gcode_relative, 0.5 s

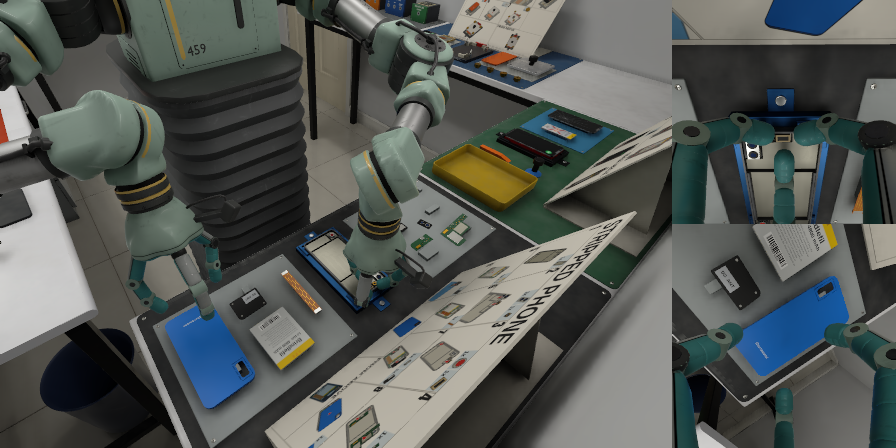R 440 -247 90, 32 -3 -95, 51 -84 20, 79, tips 0 -48 146, 41 24 146, -41 24 146. L 554 1 18, 0 0 -100, 50 -87 0, 19, tips 0 18 132, 16 -9 133, -15 -9 133. Base. Camera 793 -271 517, -56 45 -70, 62 78 1

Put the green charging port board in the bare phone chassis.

T1 G91 G1 X0.0 Y0.0 Z0.0 A0.0 B0.0 C0.0 S80.0
T2 G91 G1 X-0.1 Y1.3 Z12.1 A-0.3 B-0.6 C-0.5 S26.2
T2 M100 (thumb) 0.0 3.3 -0.1
T2 M100 (index) 2.8 -2.0 0.1
T2 M100 (middle) -2.1 -1.5 0.1
